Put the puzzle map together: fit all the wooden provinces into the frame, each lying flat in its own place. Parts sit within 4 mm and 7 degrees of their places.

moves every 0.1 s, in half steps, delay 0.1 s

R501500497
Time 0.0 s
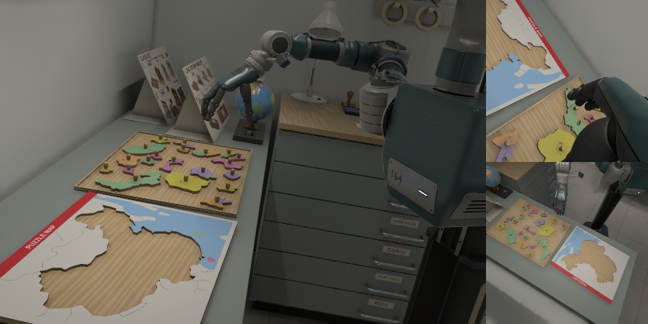C520 R499581549500600499406500466096t515488623i521606624m504606625r487607622l472604602e602533575

R501496497
R499484498e498486501
R499470498e498470501
R500456496e498460501
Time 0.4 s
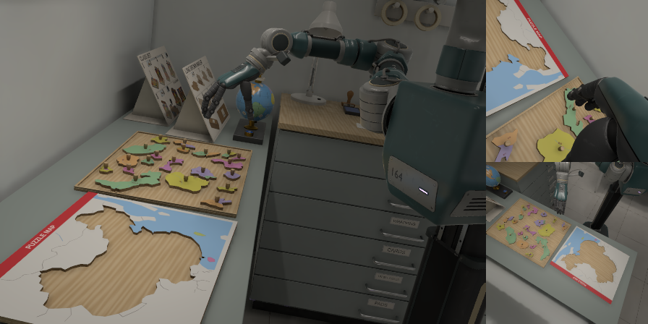C520 R499578550500600499406500466096t515488623i521606624m504606625r487607622l472604602e602530575

R500448496e498458501
R499448498e498460501
R499458498e498464501
R501466497e498466501
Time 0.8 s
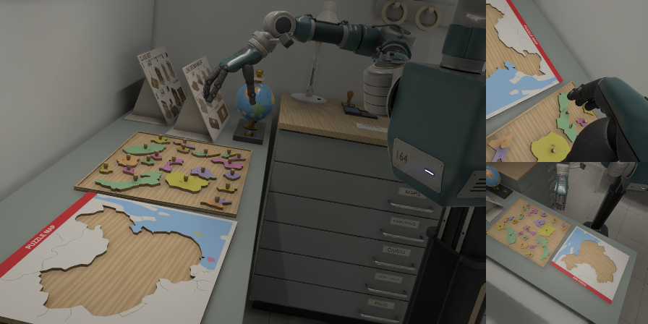C520 R499567550500600499406500466096t515488623i521606624m504606625r487607622l472604602e602521575

R501462497e498464501
R501460497e498462501
R501460497e498460501
R501458497e498458501
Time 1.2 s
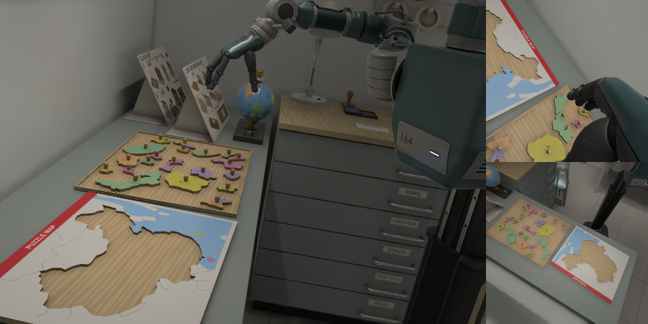C520 R499559550500600499406500466096t515488623i521606624m504606625r487607622l472604602e602513575

R501456497e498458501
R501462497e498458501
R498474496e498464501
hold
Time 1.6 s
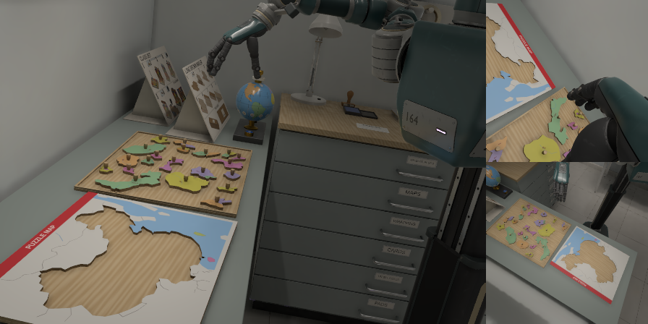C520 R499551549500600499406500466096t515488623i521606624m504606625r487607622l472604602e602504575

hold
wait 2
R501498497
hold
B499496505
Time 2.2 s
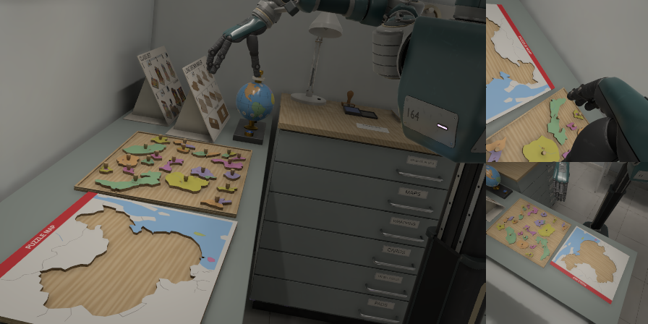C520 R499551549500600499406500466096t515488623i521606624m504606625r487607622l472604602e602503575

B497488513
B494478524
B493470532
B492464539
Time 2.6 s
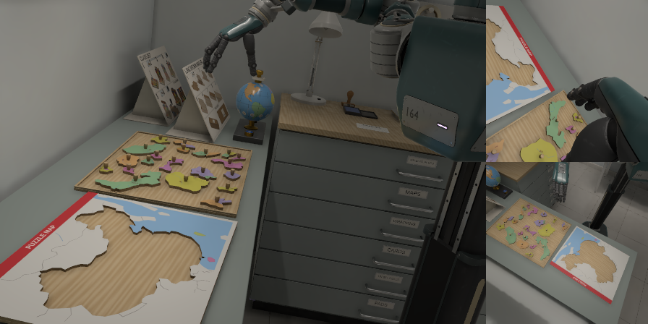C520 R494551550500600499408500462096t515488623i521606624m504606625r487607622l472604602e594503583

B491460544
B490458547
B490457548
B490457547
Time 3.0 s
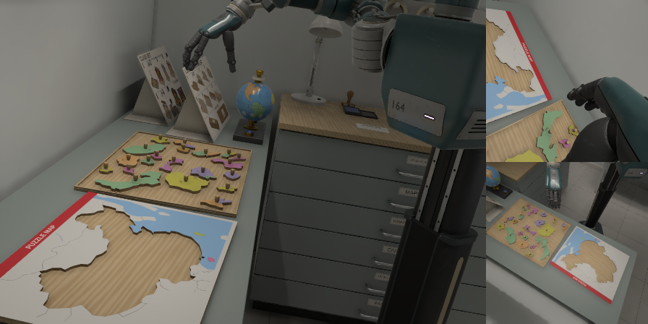C520 R481551553500600499414500449096t515488623i521606624m504606625r487607622l472604602e574503598

B491460544
B492465539
B493471533
B495478525
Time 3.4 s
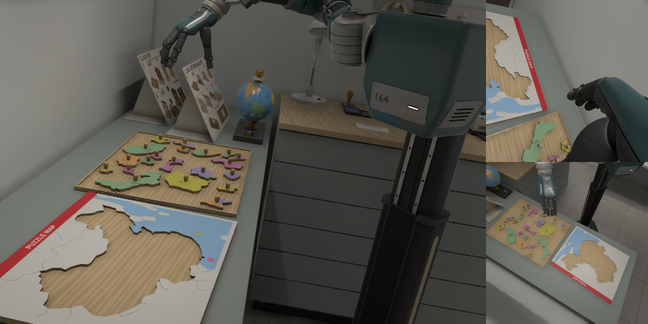C520 R468551553501600499421500439096t515488623i521606624m504606625r487607622l472604602e556503609

B497486516
hold
R502498496
hold
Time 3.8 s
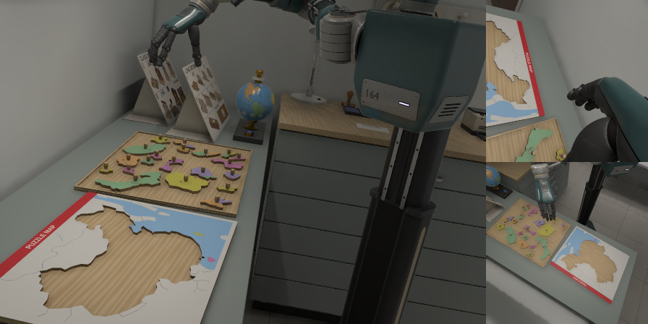C520 R463551552501600499423500436096t515488623i521606624m504606625r487607622l472604602e551503611

hold
hold
hold
hold
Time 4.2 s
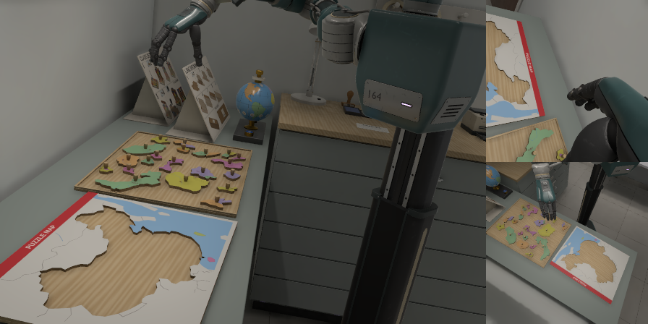C520 R464551552500600499423500436096t515488623i521606624m504606625r487607622l472604602e551503611

hold
hold
E492499
E473496
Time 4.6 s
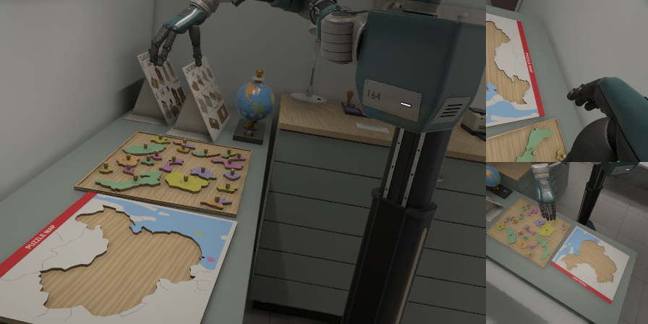C520 R464551552500600499423500436096t515488623i521606624m504606625r487607622l472604602e551503611

E452492
E446491
E460493
hold
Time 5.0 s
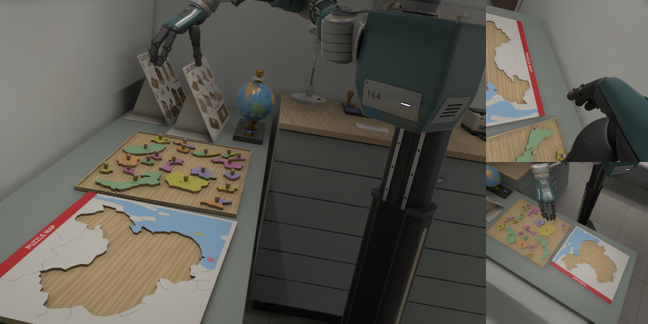C520 R464551552500600499423500436096t515488623i521606624m504606625r487607622l472604602e551503611

hold
hold
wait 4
Ri499500500m500493500r500499500
Ri497500500m500467494r500480501l501492504
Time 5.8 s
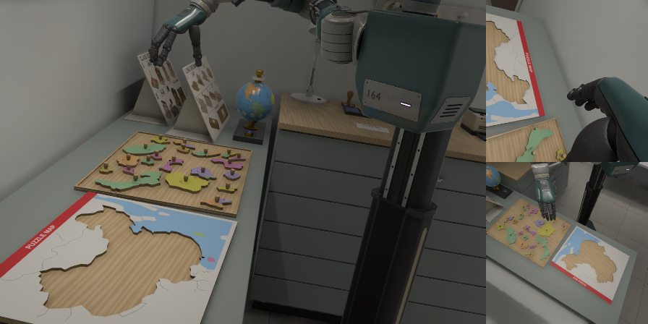C520 R464551552500600499423500436096t515488623i521606624m504606625r487607622l472604602e551503611

Ri495500500m501445473r501448487l503463506
Ri495500500m502450457r502438457l507439486
Rm502473461r502459447l506447460
Rr502487461l505474456
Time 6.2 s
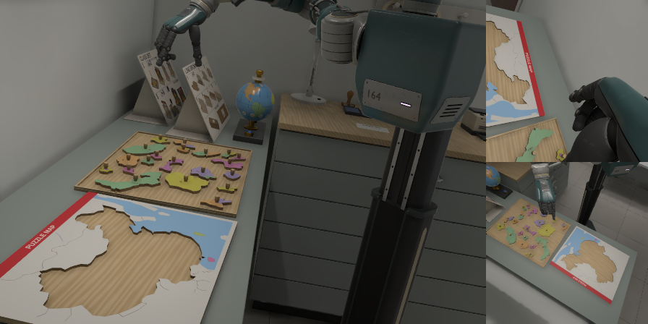C520 R464551552500600499423500436073t515488623i516605624m505547591r489544594l476551600e551503611

Rm500498493r501499488l500497474
Rm500499495r500500498l500500491
Rr500500498
Rr500500496l500500496
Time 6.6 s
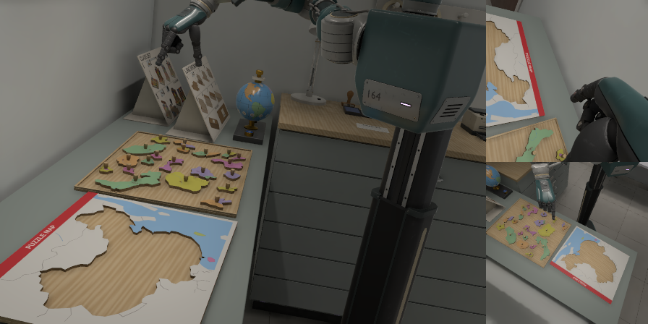C520 R464551552500600499423500436072t515488623i515605624m506543576r490540569l479539563e551503611

Rm500500499r500500498l500501497
Rr500500499l500500498
Rl500500499
hold
R496498495503498501500
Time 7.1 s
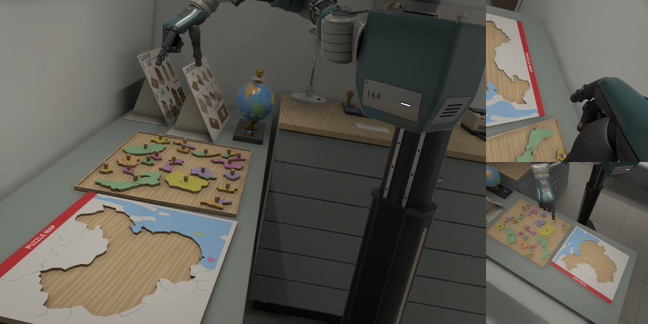C520 R464551552500600499423500436072t515488623i515605624m506543575r490540566l478539559e551503611

R491494490505494503500
R483490484508490504500
R473486479512486505500
R466482471514480506500
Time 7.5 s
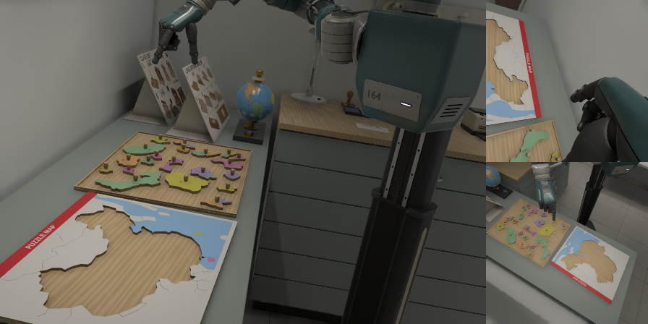C520 R460549550498600505428502431072t515488623i515605624m506543575r490540566l478539559e545503610

R459478463517476507500
R456476453518474509500
R453476443518472509500e414502472
R451478438516470510500e410510467
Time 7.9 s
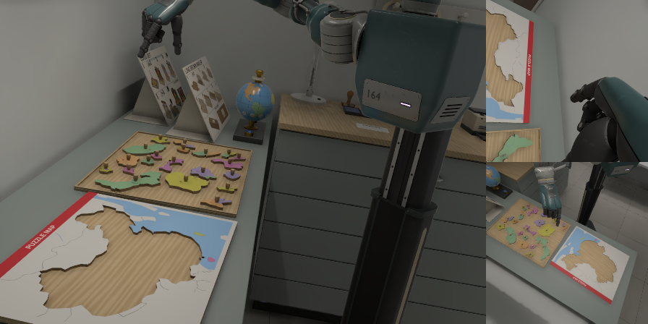C520 R450544541490598516443507418072t515488623i515605624m506543575r490540566l478539559e529504606

R451480431515468508500e406524462
R454482426511468507500e409534457
R457488423508470506500e411544450
R462494424506470505500e418554444
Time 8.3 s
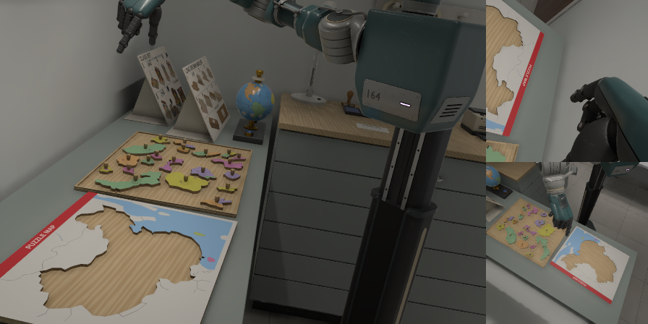C520 R439540526480596521463512408072t515488623i515605624m506543575r490540566l478539559e509511596

R467502427501472502500
R471512434497476499500
R476520443497480497500
R483530451494482494500e456584438
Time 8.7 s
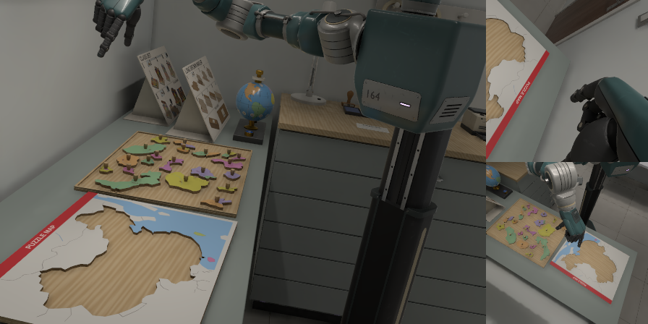C520 R431543511477596516481512403072t515488623i515605624m506543575r490540566l478539559e494523584

R487540460493484490500e462602432
R490556469491486484500e476600436
R495556476491488484500e487582443
R503554482491492486500e495574451
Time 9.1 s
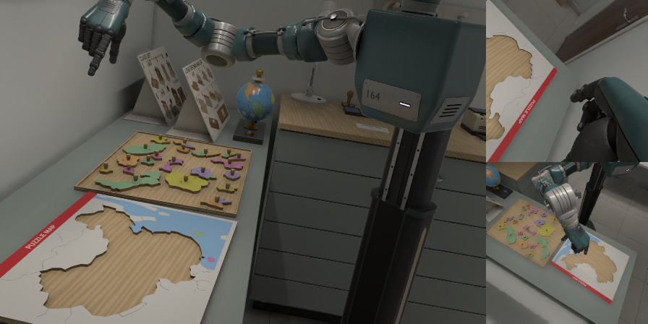C520 R429553504486599508492507401072t515488623i515605624m506543575r490540566l478539559e488543570

R508554487493494485500e501568456
R508550491493494485500e503554461
R508544493494494487500e505544469
R509538495495496489500e507536475
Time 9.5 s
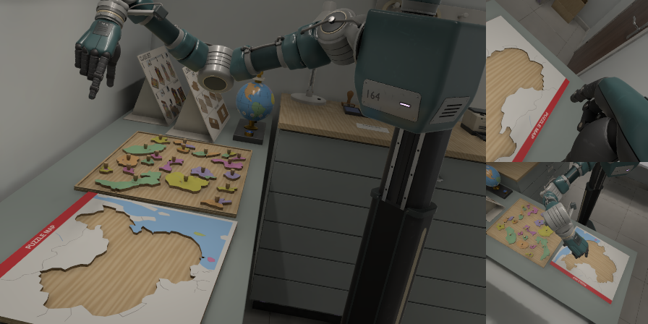C520 R430564501496600502497502400072t515488623i515605624m506543575r490540566l478539559e489555562

R510526497498498492500e505524482
R508514498499500496500e503512491
hold
hold
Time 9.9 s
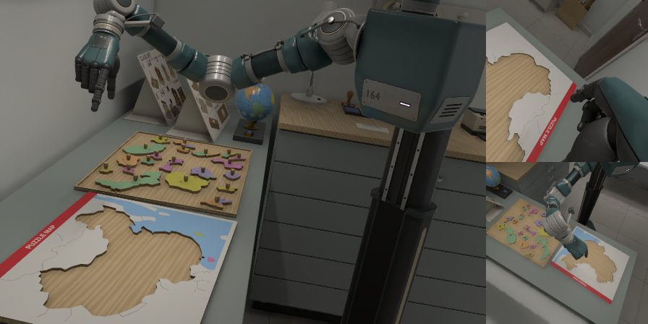C520 R431569501500600500498500400072t515488623i515605624m506543575r490540566l478539559e490559560

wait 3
R506496498
hold
hold
R504498501
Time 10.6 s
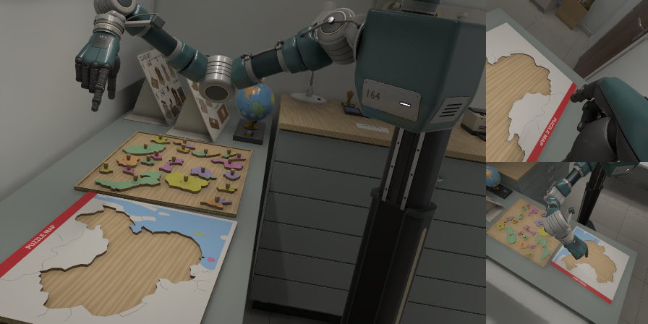C520 R431568501500600500498500400072t515488623i515605624m506543575r490540566l478539559e490559560

hold
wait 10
R504504511500504500500t500502501i500492502
R503514529500512500500t500507502i500487502
R505526555500522500500t500512501i500484501
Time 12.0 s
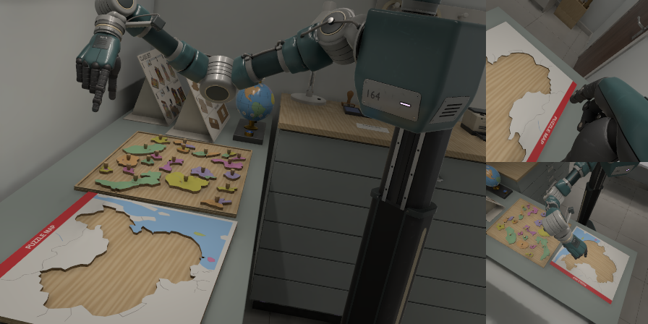C520 R431570503500600500494500400066t515490624i515598625m506543575r490540566l478539559e492560563

R505538578500530500500t500513501i500488500
R506546594501538502500i500489500
R505550603501544502500i500488500e569536552
R504552608500544500500t500504499i500488500e569540539
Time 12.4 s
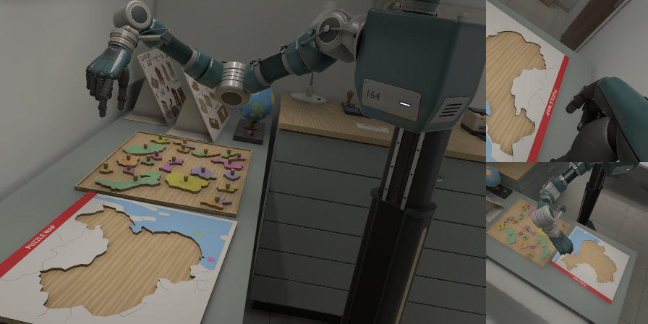C520 R432579523500600499467499406044t515503625i515581626m506543575r490540566l478539559e505565575

R505554610502544499500t500508499i500488500e566538530
R505554610502544499500t500509500i500488500
R507552609503546501500t500510500i500494500
R507550609503546501500t500511500i500494500
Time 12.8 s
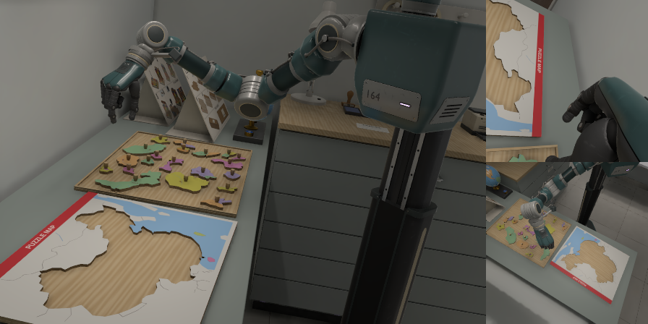C520 R432591547500600500438499422028t515513625i515568626m506543574r490540566l478539559e519573581

R504550608502544499500t500510500
R504548608502544499500t500511500
R504548608502544499500t500504499i500495498
R504546608500546500500t501516496i502483495m500500497r500500498l501500498
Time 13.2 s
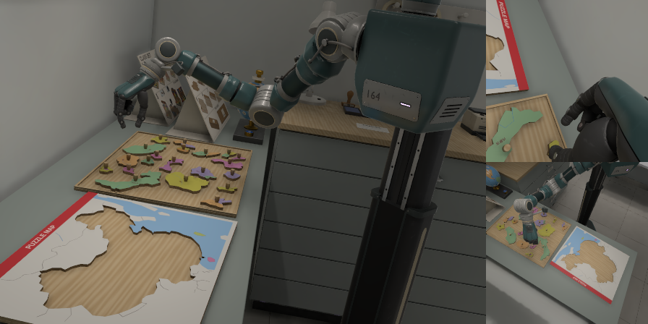C520 R432601571500600500416500446014t515525625i515564625m506543574r490540566l478539559e529578582

R504546608500546500500t500504500i500501500m500501500r500500499l501500500
R504544606503544501500t500507499i500496499m500500499r500500499
R506542605503544501500t499497501i498510502m500500501r500500501
R504540606502544499500i499506501l500500501
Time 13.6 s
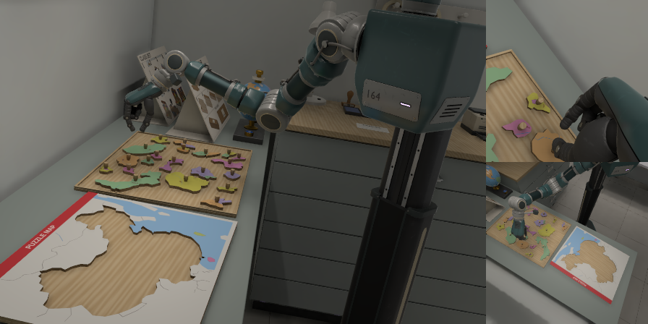C520 R433610595499600500403499477004t515532623i516558624m506544573r490540565l479539559e534580582

R504538606500546500500t500497501m500500501
R501536604500546500500
R503534602502544499500
R501530592503540501500
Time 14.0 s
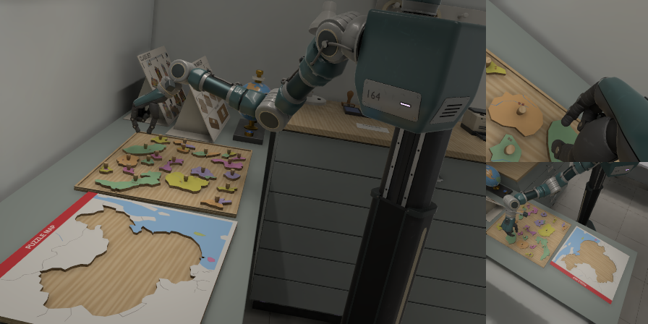C520 R433618619500600500401500511010t515529624i515564625m506544574r490540566l479539560e532578583

R500528575503534501500
R501524550500524500500
R500520527500514500500
R501512510
